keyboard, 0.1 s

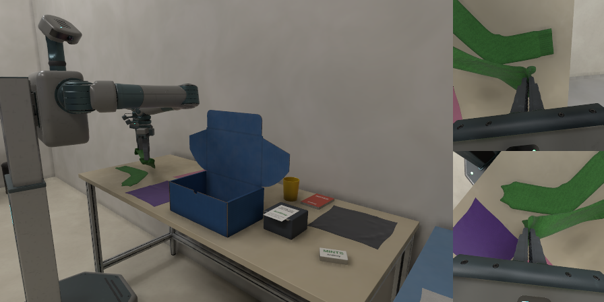R -426 400 1560, 0 100 0, 7 0 100, 4. L -533 400 1813, 0 100 1, -77 0 64, 4. Base. Camera 528, 0 23 97, 100 0 0

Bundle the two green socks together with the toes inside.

R> a1 z2 L> z2
